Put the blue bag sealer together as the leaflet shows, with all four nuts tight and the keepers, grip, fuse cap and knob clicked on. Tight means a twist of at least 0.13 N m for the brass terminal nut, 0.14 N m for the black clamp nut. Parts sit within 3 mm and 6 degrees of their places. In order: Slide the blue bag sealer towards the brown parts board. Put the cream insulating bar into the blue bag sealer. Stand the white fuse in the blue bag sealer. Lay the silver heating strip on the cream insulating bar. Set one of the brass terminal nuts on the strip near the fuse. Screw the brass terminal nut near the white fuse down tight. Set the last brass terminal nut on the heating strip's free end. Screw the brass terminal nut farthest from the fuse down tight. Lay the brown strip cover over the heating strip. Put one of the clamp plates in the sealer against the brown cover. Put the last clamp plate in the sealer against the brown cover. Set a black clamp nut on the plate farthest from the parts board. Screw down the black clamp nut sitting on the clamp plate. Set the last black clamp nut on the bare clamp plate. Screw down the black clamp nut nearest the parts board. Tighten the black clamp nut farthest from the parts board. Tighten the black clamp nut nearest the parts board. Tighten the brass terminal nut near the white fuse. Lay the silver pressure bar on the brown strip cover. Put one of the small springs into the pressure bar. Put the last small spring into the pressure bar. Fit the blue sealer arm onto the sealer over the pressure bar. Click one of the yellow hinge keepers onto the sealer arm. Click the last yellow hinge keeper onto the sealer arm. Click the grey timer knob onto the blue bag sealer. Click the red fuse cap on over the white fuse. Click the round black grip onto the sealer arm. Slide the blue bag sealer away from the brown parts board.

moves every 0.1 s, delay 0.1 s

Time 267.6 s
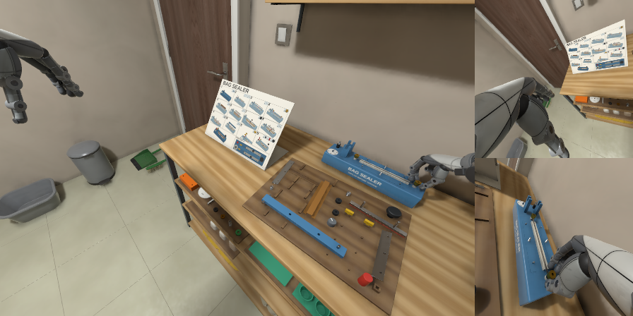C540 R655622366501600504492496600021t515532634i526569636m507569635r489544571e651542256 L403540342500600500495500400104t509510633i525388635m506387635r489387631e351517248

R499497501500464501500e500533517
R498499500499462501500
R499499499499460501500
R500499499499457501500
R499499499499468501500
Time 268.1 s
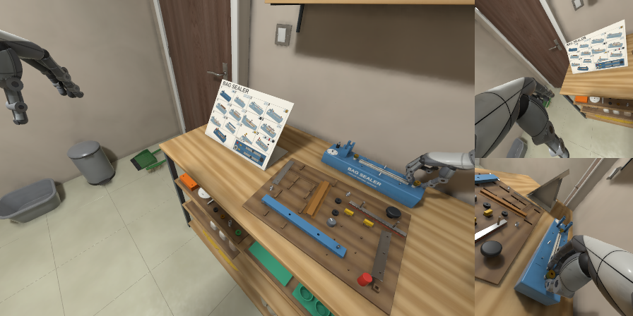C540 R655622366498600504432496573021t515532634i526569636m507569635r489544571e649555265 L403540342500600500495500400104t509510633i525388635m506387635r489387631e351517248

R498499498499485500500
hold
hold
R499499499
hold
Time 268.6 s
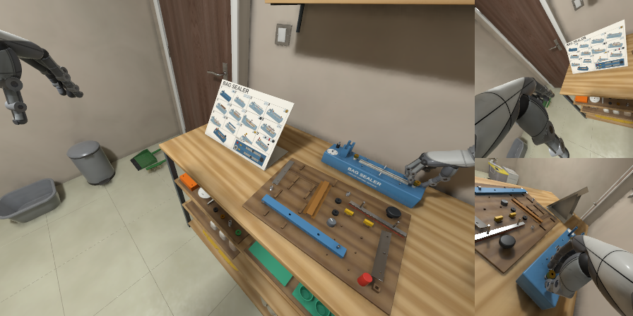C540 R655622366497600503418496557021t515532634i526569636m507569635r489544571e646559274 L403540342500600500495500400104t509510633i525388635m506387635r489387631e351517248

Rt500502500i500497500m500498500
Rt501504500i500494500m500495500
Ri500494500m500495500
Rt500499500i500494500m500495500
Ri500494500m500495500
